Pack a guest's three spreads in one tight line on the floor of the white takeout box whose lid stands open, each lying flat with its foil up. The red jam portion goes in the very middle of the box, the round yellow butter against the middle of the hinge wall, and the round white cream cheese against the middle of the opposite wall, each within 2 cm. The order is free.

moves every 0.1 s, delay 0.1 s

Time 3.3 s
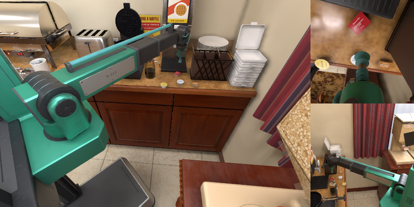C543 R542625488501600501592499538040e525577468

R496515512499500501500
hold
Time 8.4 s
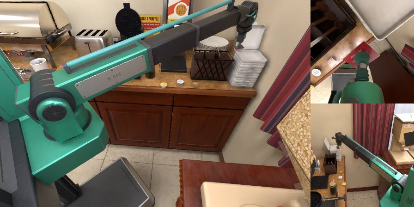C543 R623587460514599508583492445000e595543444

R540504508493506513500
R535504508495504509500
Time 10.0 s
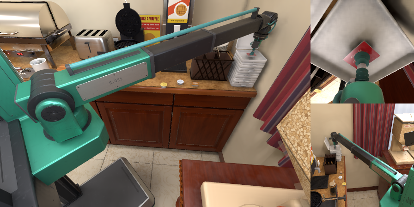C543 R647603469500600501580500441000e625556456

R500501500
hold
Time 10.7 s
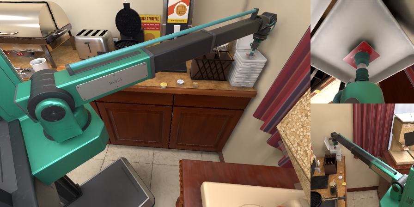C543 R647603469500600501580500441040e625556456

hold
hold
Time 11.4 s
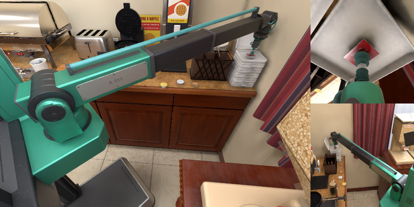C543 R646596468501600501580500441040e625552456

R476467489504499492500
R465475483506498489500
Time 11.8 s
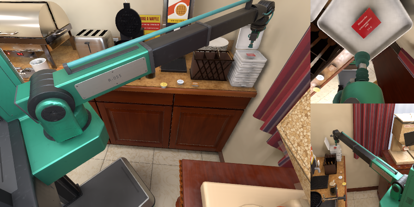C543 R632587462517598510581492443040e603543445

R452496486509497484500
R450499490509496484500
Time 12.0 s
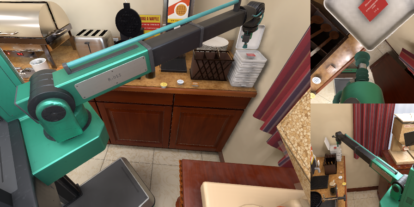C543 R619586458531593519581484444040e587544438

R449501493509496484500
R447503495509496484500
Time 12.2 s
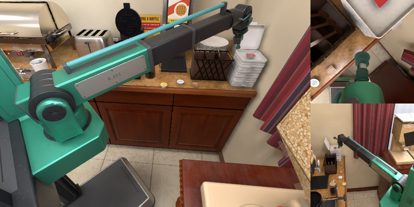C543 R610586457539589524581480445040e571547432

R446504497510496484500
R446505499509496486500
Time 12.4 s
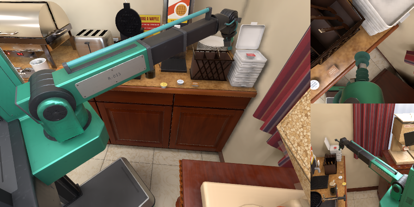C543 R595588456550580534579473446040e554552427

R448506500508496489500
R447507500505496494500
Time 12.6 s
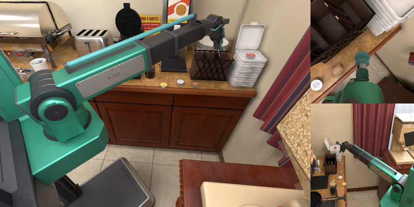C543 R587589456554575538579470446040e540556423

R446507501502496499500
R447508502498496504500
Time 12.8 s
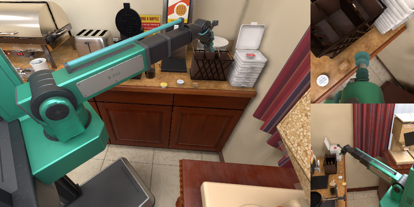C543 R572591456554574541581470449040e528558422

R448509502495496508500
R449511502492496511500
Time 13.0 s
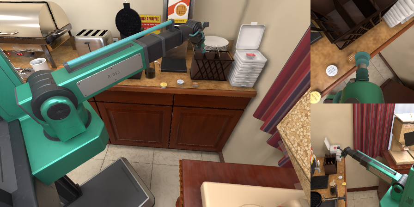C543 R560593457547579539584473453040e520558422

R451514500490496513500
R453518500488496514500
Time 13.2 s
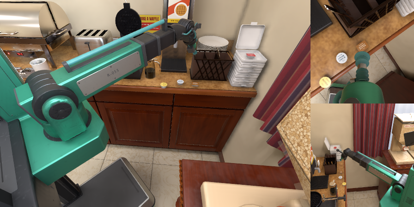C543 R550596457538586534588478457040e514557423

R453522500488495515500
R455527499487496515500
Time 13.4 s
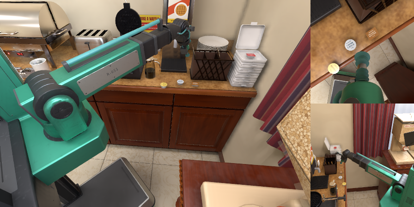C543 R539601457527593526591484462040e510559426

R458531498487496514500
R461535498487496513500
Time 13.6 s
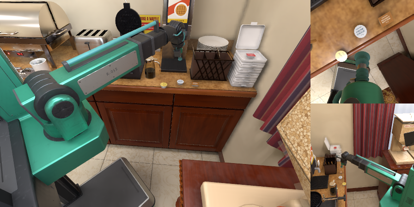C543 R530609456517597517594490466040e506562429

R464538498487497512500
R469540498488497511500
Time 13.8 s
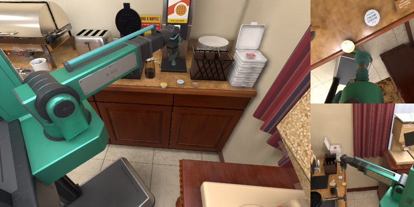C543 R522617456508599508595495469040e503568432

R473541497490498510500
R481533497494499506500
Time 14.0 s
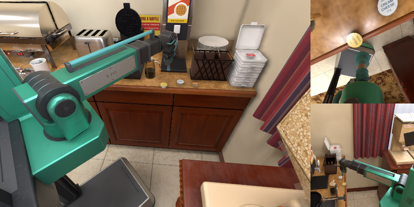C543 R517626455501600501595499470040e501575435

R488524497497499503500
R494512499
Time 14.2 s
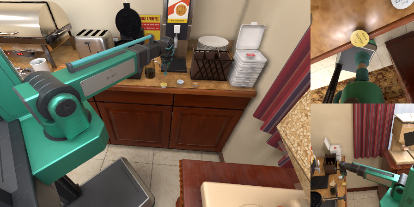C543 R515630455500600500596500471040e499580436

R498504500500500500500
hold
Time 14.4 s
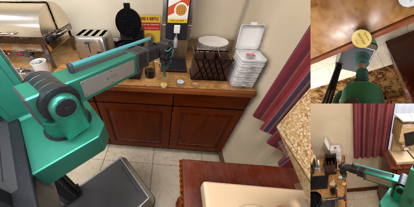C543 R515631455500600500596500471040e499581436

hold
R500508500500500500460
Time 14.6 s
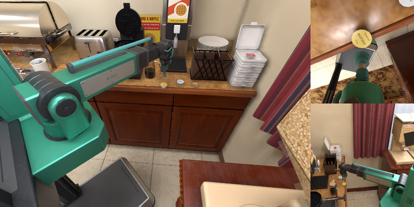C543 R515631455500600500596500471040e499581436

R500517500
R500525500
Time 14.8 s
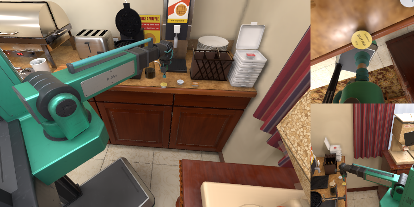C543 R515636455500600500596500471040e499584436

R500528500
R500524499
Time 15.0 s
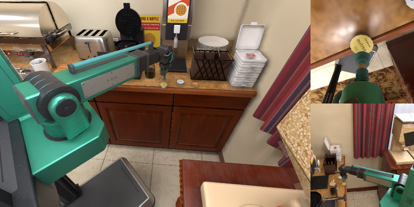C543 R515641455500600500596500471000e499589436

R500517500
R500512500
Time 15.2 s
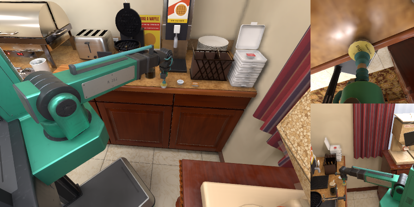C543 R515645455500600500596500471000e499593436

R500510500
hold
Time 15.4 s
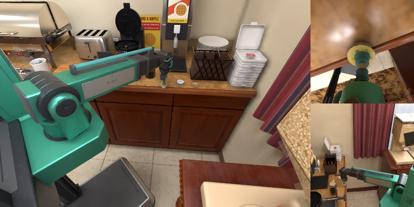C543 R515647455500600500596500471000e499595436

hold
R500490500
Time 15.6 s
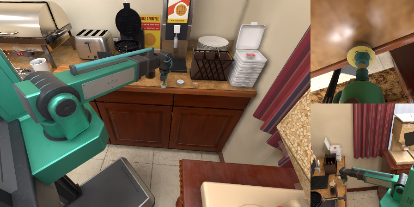C543 R515647455500600500596500471000e499595436

R500479500
R500475500
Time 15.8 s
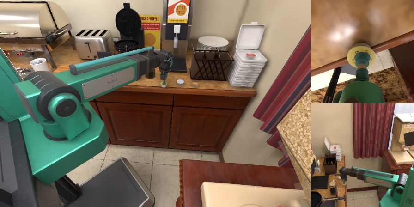C543 R515643455500600500596500471000e499591436

R500477500
R500485500
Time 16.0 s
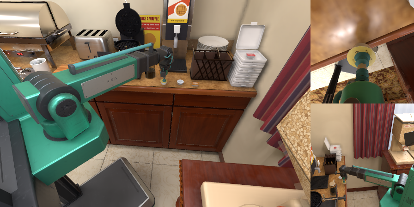C543 R515637455500600500596500471000e499587435

hold
hold
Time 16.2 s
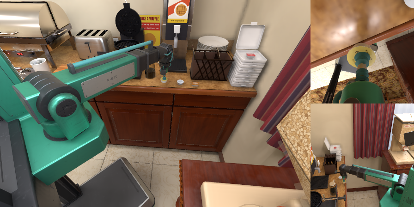C543 R514636455500600500596500471000e499585435

hold
R505489501501500499500
R510476502503500498500
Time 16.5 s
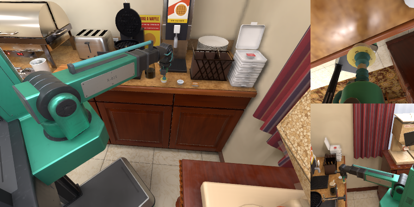C543 R515634455501600500596500471000e499584435

R517464503507499495500
R523457503510499491500
